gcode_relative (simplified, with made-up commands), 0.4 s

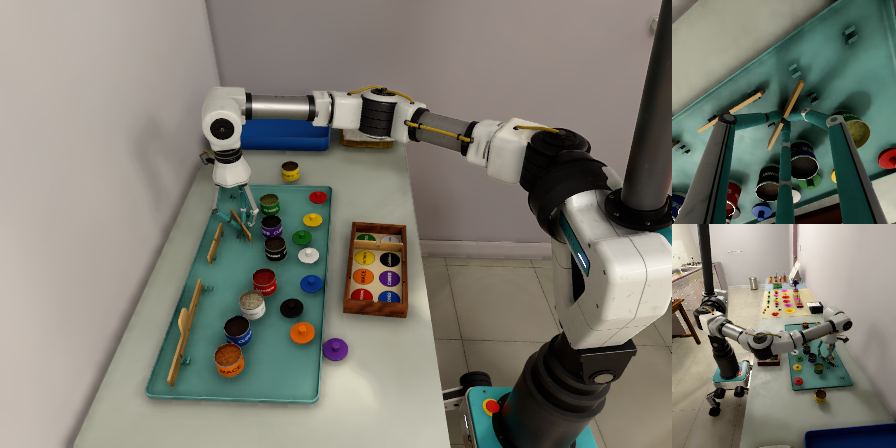R 739 -313 19, 0 0 -100, -88 -48 1, 0, tips 0 -8 198, 5 4 198, -2 4 198. Base. Camera 482 488 753, 2 -74 -67, -100 -3 0

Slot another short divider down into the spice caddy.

G91 G1 X-26.2 Y10.6 Z43.8 A0.1 B0.1 C4.7 S52.4
M100 (thumb) 0.0 -0.9 0.3
